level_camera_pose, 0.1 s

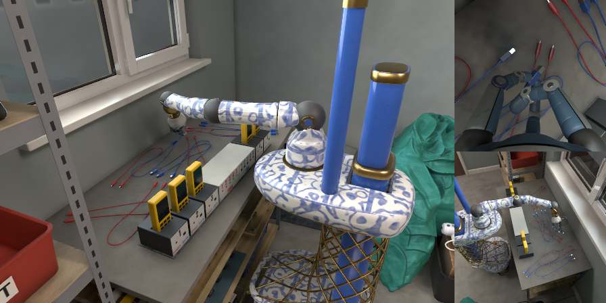R -256 668 1484, 9 87 49, 100 -8 -4, 12, tips 0 -5 144, -18 -10 95, -4 16 146. Base. Camera 1501, -2 47 88, 100 4 0
R436667621509587549600492496012t500500500i500500500m500500500 B500500500

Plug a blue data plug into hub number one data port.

R436667621509587549600492496010t500514491m509474489 B499500500
